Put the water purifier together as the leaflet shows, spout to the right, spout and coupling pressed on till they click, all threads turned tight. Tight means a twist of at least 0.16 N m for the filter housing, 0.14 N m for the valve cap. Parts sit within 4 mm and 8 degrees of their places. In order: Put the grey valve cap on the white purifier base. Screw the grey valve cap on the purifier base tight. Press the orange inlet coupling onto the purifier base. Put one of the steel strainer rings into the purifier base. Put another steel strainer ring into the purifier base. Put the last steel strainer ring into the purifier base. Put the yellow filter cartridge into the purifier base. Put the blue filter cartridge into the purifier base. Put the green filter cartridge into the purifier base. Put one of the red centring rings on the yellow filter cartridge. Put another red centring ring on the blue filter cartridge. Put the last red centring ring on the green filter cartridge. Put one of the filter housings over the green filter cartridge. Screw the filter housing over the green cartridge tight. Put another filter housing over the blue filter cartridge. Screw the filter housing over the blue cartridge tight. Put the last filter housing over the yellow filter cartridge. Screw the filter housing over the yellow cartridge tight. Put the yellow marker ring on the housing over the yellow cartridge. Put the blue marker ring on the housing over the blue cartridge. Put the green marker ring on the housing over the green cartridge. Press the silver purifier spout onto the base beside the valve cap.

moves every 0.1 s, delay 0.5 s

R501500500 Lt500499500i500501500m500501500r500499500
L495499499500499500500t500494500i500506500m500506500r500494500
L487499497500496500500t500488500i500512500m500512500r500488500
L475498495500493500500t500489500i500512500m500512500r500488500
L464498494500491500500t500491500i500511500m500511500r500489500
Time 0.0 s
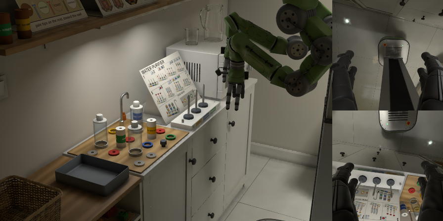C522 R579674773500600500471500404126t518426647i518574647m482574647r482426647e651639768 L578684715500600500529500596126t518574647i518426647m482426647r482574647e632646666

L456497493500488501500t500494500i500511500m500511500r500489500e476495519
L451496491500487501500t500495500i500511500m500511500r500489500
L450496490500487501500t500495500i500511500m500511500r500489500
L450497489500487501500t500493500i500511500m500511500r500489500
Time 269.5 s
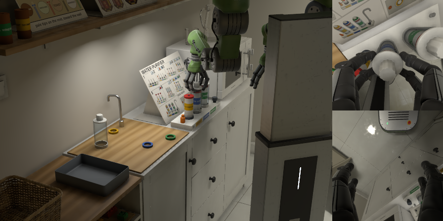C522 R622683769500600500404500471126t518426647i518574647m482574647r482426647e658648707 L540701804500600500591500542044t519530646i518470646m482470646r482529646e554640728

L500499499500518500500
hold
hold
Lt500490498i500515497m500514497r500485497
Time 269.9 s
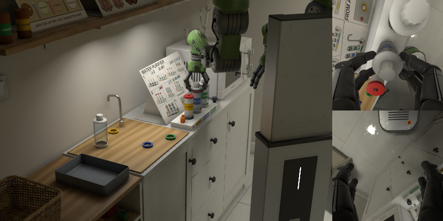C522 R622683769500600500404500471126t518426647i518574647m482574647r482426647e658648707 L540701804500600500596500473044t519530646i518470646m482470646r482529646e554638728

Lt500497499i500505499m500505499r500495499
Lt500501500i500499500m500499500r500501500
Lt500501500i500499500m500499500r500501500
Lt500502500i500498500m500498500r500501500
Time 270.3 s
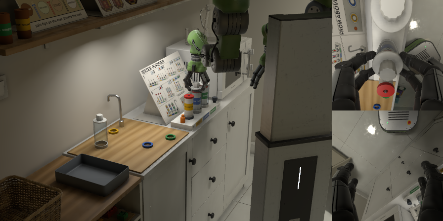C522 R622683769500600500404500471126t518426647i518574647m482574647r482426647e658648707 L540701804500600500591500458047t519531646i518469646m482468646r482531646e554637728

Lt500502500i500498500m500498500r500502500
Lt500504500i500495500m500496500r500505500
Lt500504500m500496500r500506500
Lr500504500
hold
L500499499500498500500
L500499498500488500500
L500499499500476500500
L500500499500463500500
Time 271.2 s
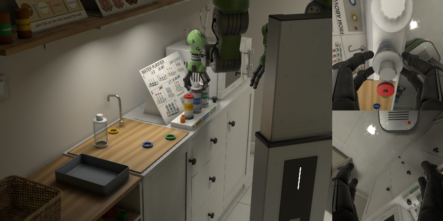C522 R622683769500600500404500471126t518426647i518574647m482574647r482426647e658648707 L540701804500600500591500458057t519536646i518464646m482464646r482537646e554637728

L500499499500453500500
L500499499500449500500
L500499499500449500500
L500499499500448501500e500502501
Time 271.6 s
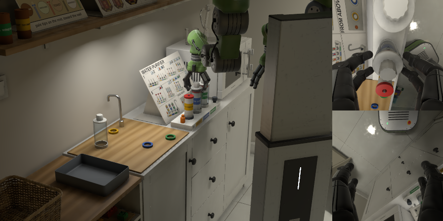C522 R622683769500600500404500471126t518426647i518574647m482574647r482426647e658648707 L540701804500600500597500475057t519537646i518463646m482464646r482537646e554638728

L501499499500448501500
L501499499500449500500
L500500498500448500500
L500499499500448500500
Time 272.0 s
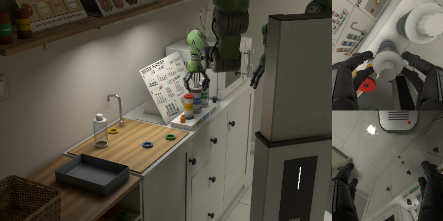C522 R622683769500600500404500471126t518426647i518574647m482574647r482426647e658648707 L540701804501600500593500537057t519537646i518463646m482463646r482537646e554641728

L500499499500448500500
L500499499500449500500
L500500499500449500500
L501500499500449500500
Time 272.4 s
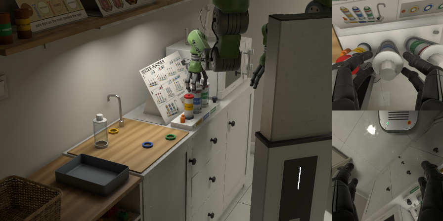C522 R622683769500600500404500471126t518426647i518574647m482574647r482426647e658648707 L540701804500600500541500591057t519537646i518463646m482463646r482537646e554642728

L501499499500448500500
L500499499500448500500
L500499499500448500500
L500499499500448500500
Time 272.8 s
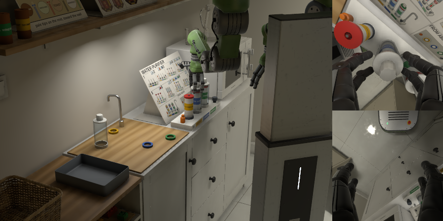C522 R622683769500600500404500471126t518426647i518574647m482574647r482426647e658648707 L540701804500600500457500590058t519537646i518463646m482463646r482537646e554645729

L500499499500448500500
L500499499500448500500
L500500499500449500500
L500500499500449500500
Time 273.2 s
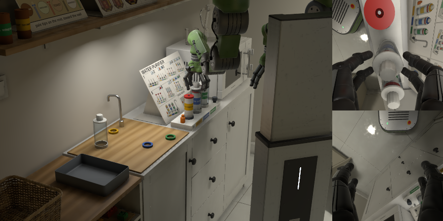C522 R622683769500600500404500471126t518426647i518574647m482574647r482426647e658648707 L540701804500600500406500534058t519537646i518463646m482463646r482537646e554647729

L501499499500448500500
L501499499500448500500
L500499499500450500500t499498500i500503500m500502500r500497500
L500499499500458500500t499495500i500505500m500505500r500495500
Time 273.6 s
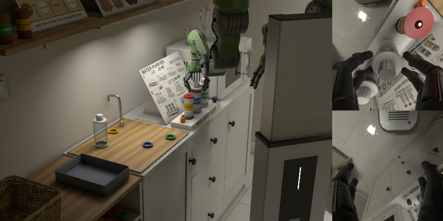C522 R622683769500600500404500471126t518426647i518574647m482574647r482426647e658648707 L540701804500600500405500468058t519537646i518463646m482463646r482537646e554649729

L500499499500468500500
L500500498500483500500t500496500i500505500m500504500r500495500
Lt500496500i500505500m500504500r500495500
Lt500496500i500499500m500500501r500495500
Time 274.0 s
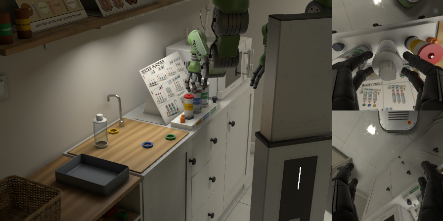C522 R622683769500600500404500471126t518426647i518574647m482574647r482426647e658648707 L540701804500600500455500411057t519537646i518463646m482463646r482537646e554651729

L500499499t500499500i500503500m500503500r500497500
Lt500494499i500512498m500511498r500490498
Lt500489497i500521495m500520495r500483495
Lt500486496i500522494m500521494r500480494
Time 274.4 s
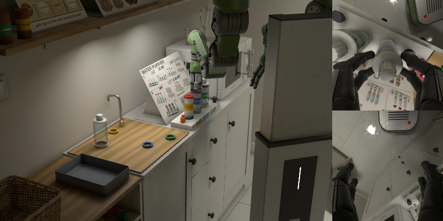C522 R622683769500600500404500471126t518426647i518574647m482574647r482426647e658648707 L540701804500600499492499400048t518531646i518468647m482468646r482531647e554651729

hold
L500499498501502500500m500519495
L500499498501512500500
L500499499500524500500
L500499499500537500500
L500499499500546500500
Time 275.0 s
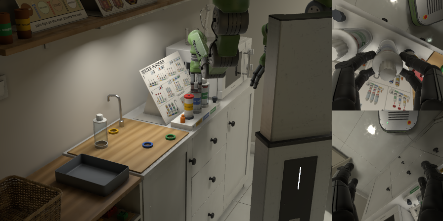C522 R622683769500600500404500471126t518426647i518574647m482574647r482426647e658648707 L540701804500600499491499400044t518530646i518470646m482470646r482530646e554651729

L500499499500551500500
L500499498500552500500
L500499498500552500500
L500499498500552500500
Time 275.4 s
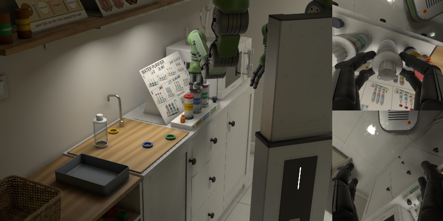C522 R622683769500600500404500471126t518426647i518574647m482574647r482426647e658648707 L540701804500600500467500406044t518530646i518470646m482470646r482529646e554651729

L500499498500552500500
L500499498500551500500
L500499498501552500500
L500499498501552500500
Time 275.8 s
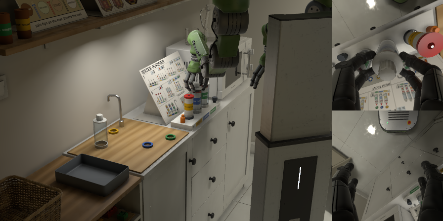C522 R622683769500600500404500471126t518426647i518574647m482574647r482426647e658648707 L540702804500600500407500463044t518530646i518470647m482470646r482529646e554649729

L500499498500551500500
L500499498500551500500
L500499498500552500500
L500499498500552500500
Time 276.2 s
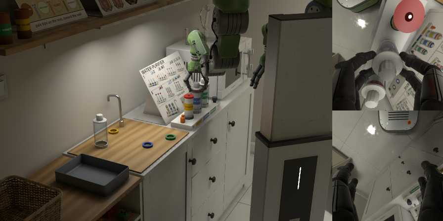C522 R622683769500600500404500471126t518426647i518574647m482574647r482426647e658648707 L540702804500600500404500529044t518530646i518470647m482470646r482530646e554648729

L500499498500552500500
L500499498500552500500
L500499498500552500500
L500499498500552500500
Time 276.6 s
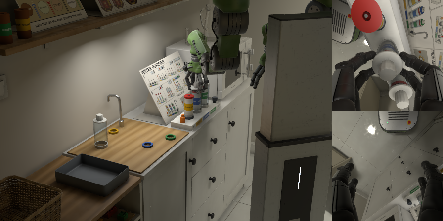C522 R622683769500600500404500471126t518426647i518574647m482574647r482426647e658648707 L540702804500600500460500592044t518530646i518470646m482470646r482530646e554646729

L499499498501552500500
L499499498501552500500
L500499498500551500500
L500499499500552500500
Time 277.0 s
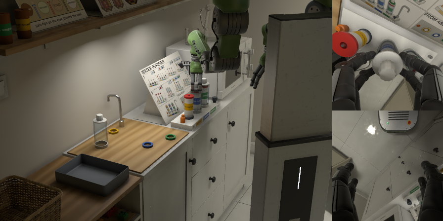C522 R622683769500600500404500471126t518426647i518574647m482574647r482426647e658648707 L540702804500600500526500597044t518530646i518470646m482470646r482530646e554644729

L499499499500552500500
L499499498500550500500
Re499501501 L500499499500542500500e500488501
L500499499500531500500
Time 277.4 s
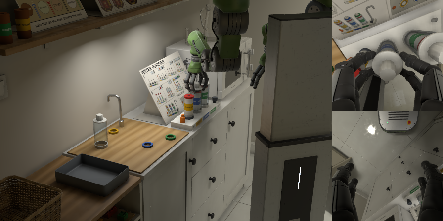C522 R622683769500600500404500471126t518426647i518574647m482574647r482426647e658648707 L540702804500600500586500551044t518530646i518470646m482470646r482530646e554642728

L500499499500517500500
L500499499500506500500
hold
hold
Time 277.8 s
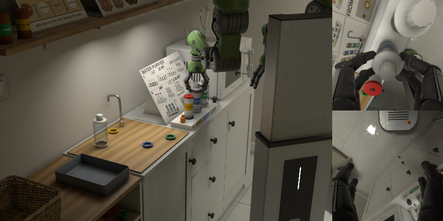C522 R622683769500600500404500472126t518426647i518574647m482574647r482426647e658648707 L540702804500600500596500473044t518530646i518470646m482470646r482530646e554638728

Lt500494499i500510498m500510498r500490498
Lt501500500i500501500m500501500r500499500
Lt500501500i500499500m500499500r500501500
Lt500501500i500498500m500498500r500501500
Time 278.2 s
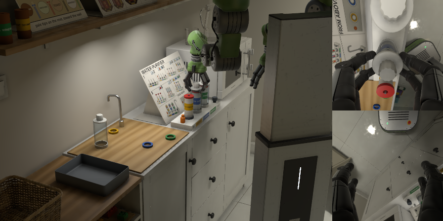C522 R622683769500600500404500471126t518426647i518574647m482574647r482426647e658648707 L540702804500600500591500458045t519530646i518469647m482470646r482530646e554637728

Lt499502500i500498500m500498500r500501500
Lt500502500i500497500m500498500r500502500
Lt500505500i500496500m500496500r500505500
L500499498t500504500m500496500r500505500
hold
Lr500501500
L500499499500494500500
L500499499500483500500
L500499499501469500500
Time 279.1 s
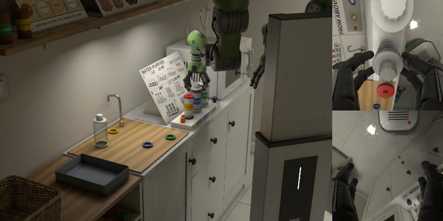C522 R622683769500600500404500471126t518426647i518574647m482574647r482426647e658648707 L540702804500600499591500458056t519536646i518464647m482465646r482536647e554637728

L500499499501457500500
L500500499500450500500
L500500499500448500500
L500499499500448500500
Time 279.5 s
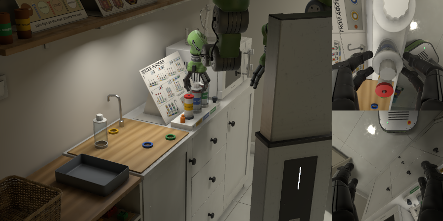C522 R622683769500600500404500471126t518426647i518574647m482574647r482426647e658648707 L540702804500600499595500469057t518537646i518464647m482464646r482537647e554637728

L501499499500448500500
L501499499500448500500
L501499499500448500500
L500499499500448500500
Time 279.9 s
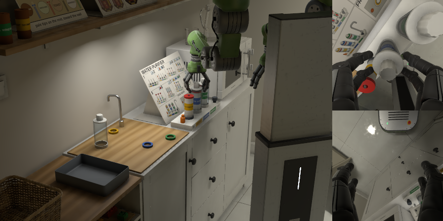C522 R622683769500600500404500471126t518426647i518574647m482574647r482426647e658648707 L540702804500600500589500546057t518537646i518464647m482464646r482537647e554640728

L500499499500448500500
L500499499500447500500
L500500499500448500500
L500500499500448500500
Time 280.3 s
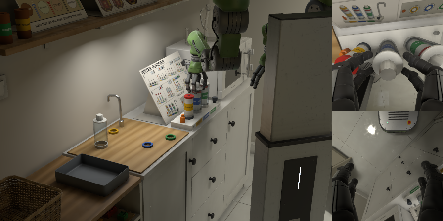C522 R622683769500600500404500471126t518426647i518574647m482574647r482426647e658648707 L540702804500600500540500592057t518537646i518464647m482463646r482537647e554643728

L500499499500448500500
L500499499500448500500
L501499499500447500500
L501499499500448500500
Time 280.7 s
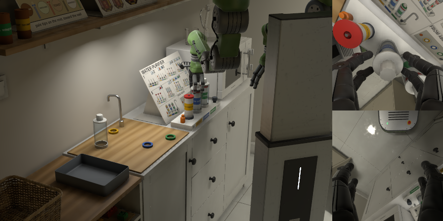C522 R622683769500600500404500471126t518426647i518574647m482574647r482426647e658648707 L540702804500600500464500593057t518537646i518464647m482463646r482537647e554645728

L500499499500448500500
L500500499500448500500
L500500499500448500500
L500499499500448500500
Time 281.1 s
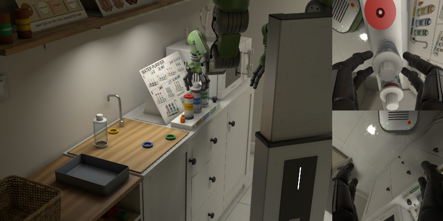C522 R622683769500600500404500471126t518426647i518574647m482574647r482426647e658648707 L540702804500600500405500531057t518537646i518464647m482463646r482537647e554647728

L500499499500448499500
L500499498500448499500
L500499499500448500500
L500499499500448500500
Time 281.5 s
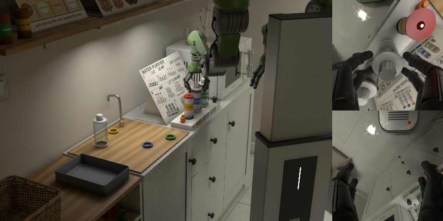C522 R622683769500600500404500471126t518426647i518574647m482574647r482426647e658648707 L540702804500600500407499464057t518537646i518464647m482463646r482537647e554649729

L501499499500448500500
L500499499500453501500t500495500i500505500m500505500r500495500
L500499499500462500500
L500500499501475500500t500495500i500505500m500505500r500495500
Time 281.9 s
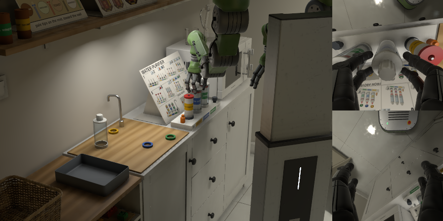C522 R622683769500600500404500471126t518426647i518574647m482574647r482426647e658648707 L540702804500600500467500406057t518537646i518464647m482463646r482537647e554650729

L500499499501489500500t500496500i500505500m500505500r500495500
L501499498500498500500t500501500i500505500m500505500r500495500
Lt500499500i500502500m500501500r500498500
Lt500494499i500510498m500509498r500492498
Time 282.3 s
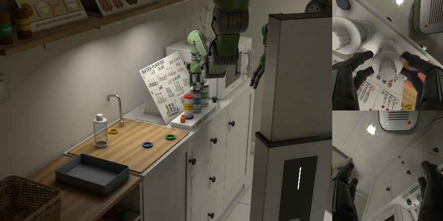C522 R622683769500600500404500471126t518426647i518574647m482574647r482426647e658648707 L540702804500600500525500403051t518533646i518467647m482467646r482534647e554651729

Lt500488497i500517495m500517495r500483495
Lt500486497i500522494m500521494r500479494
Lt500487497
Li500521494
L500499499500506500500
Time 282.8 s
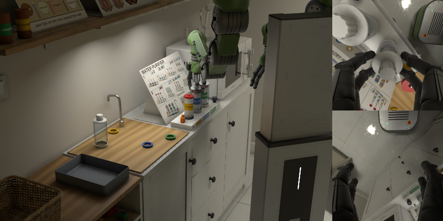C522 R622683769500600500404500471126t518426647i518574647m482574647r482426647e658648707 L540702804500600500534500406045t519530646i518469647m482470646r482530646e554651729

L500499499500517500500
L501499499500531500500
L501499499500543500500
L501499498500550500500
L501499498500551500500
L501499498500551500500
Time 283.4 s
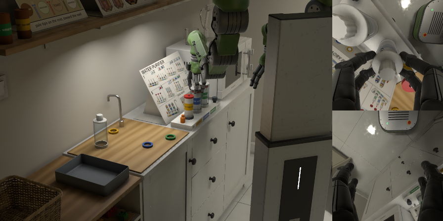C522 R622683769500600500404500471126t518426647i518574647m482574647r482426647e658648707 L540702804500600500523500403044t519530646i518470646m482471646r482529646e554651729

L501499498500552500500
L501499498500552500500
L500499498501552500500
L500499498501552500500
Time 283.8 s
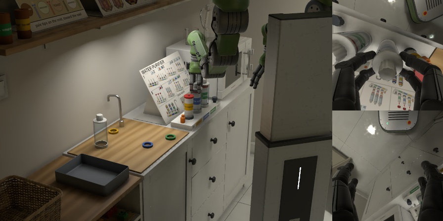C522 R622683769500600500404500471126t518426647i518574647m482574647r482426647e658648707 L540702804500600500464500407044t519530646i518469646m482470646r482529646e554650729

L500499498500552500500
L500499498500552501500
L500499498500552500500
L500499498500552500500
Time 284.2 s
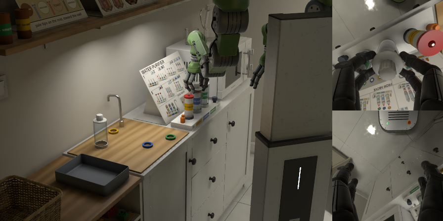C522 R622683769500600500404500471126t518426647i518574647m482574647r482426647e658648707 L540702804500600500409500457044t519530646i518470646m482471646r482529646e554649729

L500499498500552500500
L499499498500551500500
L499499498500551500500
L499499498501552500500
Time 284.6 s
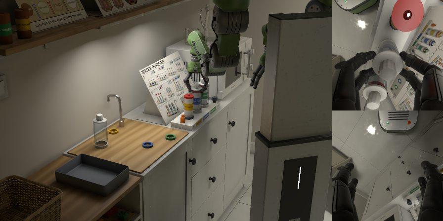C522 R622683769500600500404500471126t518426647i518574647m482574647r482426647e658648707 L540702804500600500409500542044t519530646i518470646m482471646r482529646e554648729

L499499498501552500500
L499499498500552500500
L499499498500552500500
L499499499500552500500
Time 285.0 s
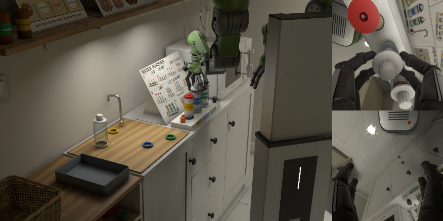C522 R622683769500600500404500471126t518426647i518574647m482574647r482426647e658648707 L540702804500600499455501589044t519530646i518470646m482471646r482529646e554646729

L499499499500552500500
L499499499500551500500
L499499499501551500500
L499499499501547500500
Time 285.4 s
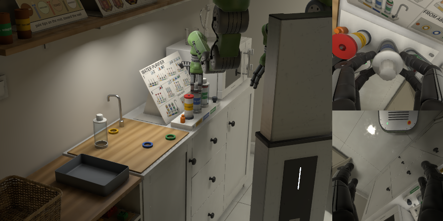C522 R622683769500600500404500471126t518426647i518574647m482574647r482426647e658648707 L540702804500600500540500592044t519530646i518470646m482471646r482530646e554644728

L500499499500538500500
L500499499500525500500
L500499499500511500500
hold
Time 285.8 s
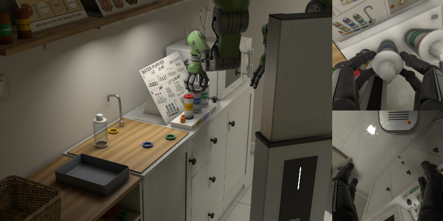C522 R622683769500600500404500471126t518426647i518574647m482574647r482426647e658648707 L540703804500600500588500547044t519530646i518470646m482471646r482530646e554642728

Lt498487496i501521494m501517495r501480494
hold
Lt499493499i500511498m500509498r500490498
Lt501500500i500501500m500501500r500500501
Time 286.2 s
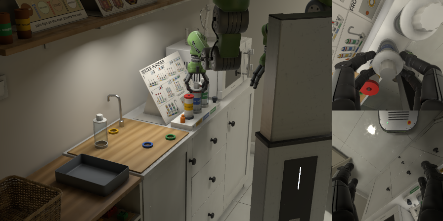C522 R622683769500600500404500471126t518426647i518574647m482574647r482426647e658648707 L540703804500600500600500501044t520530646i518470646m482472646r482530646e554641728

Lt500501500i500499500m500499500r500501500
Lt500502500i500499500m500499500r500501500
Lt499502500i500498500m500498500r500501500
Lt500502500i500498500m500498500r500502500
Lt499505500i500495500m500493500r500506500
Lt499504500i500496500m500493500
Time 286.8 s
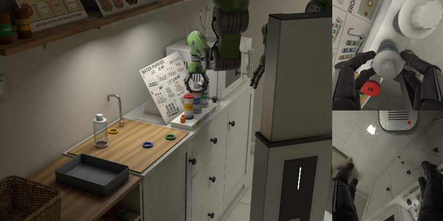C522 R622683769500600500404500471126t518426647i518574647m482574647r482426647e658648707 L540702804500600500600500501048t520532646i518468647m482470646r482532647e554641728

Lm500495500r500503500
Li500499500
L500494499
L500483499
L499474498
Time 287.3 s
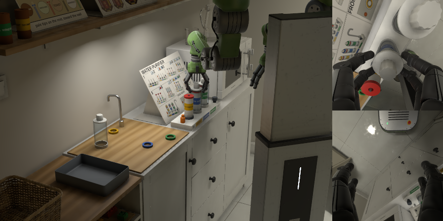C522 R622683769500600500404500471126t518426647i518574647m482574647r482426647e658648707 L540702804500600500600500501055t519536646i518465647m482466646r482535647e554640728

L498469497500499500500
L491469492500495500500t500501500i500499500r500501500
L481475483499489500500
L472483475499485500500
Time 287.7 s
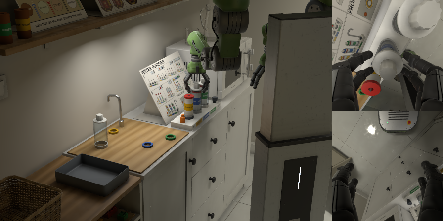C522 R622683769500600500404500471126t518426647i518574647m482574647r482426647e658648707 L540701804500600500600500501058t519537646i518463647m482463646r482537647e554639728

L465489470499482500500
L462493469499481500500
L461496468499480500500
L461499468499480500500
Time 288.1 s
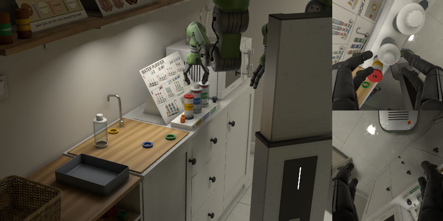C522 R622683769500600500404500471126t518426647i518574647m482574647r482426647e658648707 L537688802500600501600500506059t519537646i518463647m482463646r482537647e553636726

L461501468499480501500
L461502469500481501500
L461502469500481500500
L461502468499480500500
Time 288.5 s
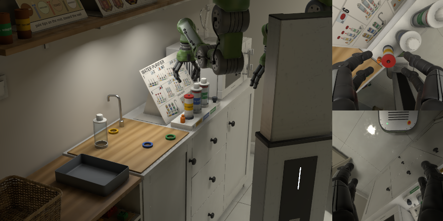C522 R622683769500600500404500471126t518426647i518574647m482574647r482426647e658648707 L521684788501600500594499535059t519538646i518462647m482463646r482537647e548637717

L461502468499480501500
L461502468499481501500
L461502468499481500500
L461502469500481500500
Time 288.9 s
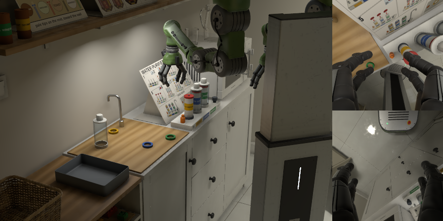C522 R622683769500600500404500471126t518426647i518574647m482574647r482426647e658648707 L504685774501600501579499561059t519538646i518462647m482463646r482537647e544639710

L462502469500481501500
L462501469500481501500
L462501469499481501500
L461501469499481501500
